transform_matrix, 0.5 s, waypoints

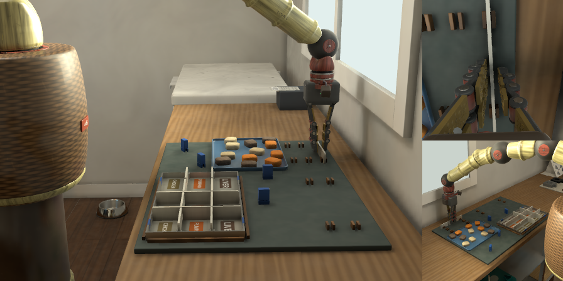R 812 202 42, 0 -1 -100, 100 3 0, 14. Camera 583 -1283 487, -5 96 -28, 100 5 -2
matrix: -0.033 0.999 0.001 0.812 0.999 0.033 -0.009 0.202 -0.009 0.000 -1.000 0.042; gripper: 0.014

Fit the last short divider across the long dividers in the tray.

matrix: -0.033 0.999 0.000 0.812 0.999 0.033 -0.010 0.202 -0.010 0.000 -1.000 0.048; gripper: 0.000
